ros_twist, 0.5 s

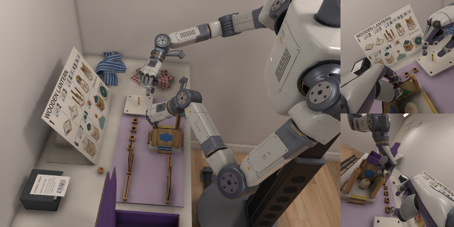R 531 -197 152, 7 42 -90, 33 85 42, 19, tips 15 23 125, 15 71 125, 7 44 74, -10 40 66, -21 39 59. L 496 -54 130, 4 -21 -98, -100 -1 -4, 0, tips 16 -38 124, 25 -53 125, 7 -53 125, -9 -41 58, -21 -38 54. Base. Camera 477 733 997, -3 -69 -72, -100 -4 8

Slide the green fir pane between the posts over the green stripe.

right_twist: {linear: {x: 0.000, y: 0.000, z: 0.000}, angular: {x: 0.00, y: 0.00, z: 0.00}}
right_gripper: {position: 0.019}
right_thumb: {thumb_x: 0.000, thumb_y: 0.000, thumb_z: 0.000}
right_index: {index_x: 0.000, index_y: 0.000, index_z: 0.000}
right_middle: {middle_x: 0.000, middle_y: 0.000, middle_z: 0.000}
right_ring: {ring_x: 0.000, ring_y: 0.000, ring_z: 0.000}
right_little: {little_x: 0.000, little_y: 0.000, little_z: 0.000}
left_twist: {linear: {x: 0.000, y: 0.000, z: 0.000}, angular: {x: 0.00, y: 0.00, z: 0.00}}
left_gripper: {position: 0.025}
left_thumb: {thumb_x: -0.003, thumb_y: 0.031, thumb_z: 0.003}
left_index: {index_x: 0.002, index_y: -0.031, index_z: 0.003}
left_middle: {middle_x: 0.000, middle_y: -0.033, middle_z: 0.002}
left_ring: {ring_x: 0.000, ring_y: 0.002, ring_z: 0.013}
left_little: {little_x: 0.000, little_y: -0.001, little_z: 0.005}
cmd_vel: {linear: {x: 0.000, y: 0.000}, angular: {z: 0.000}}
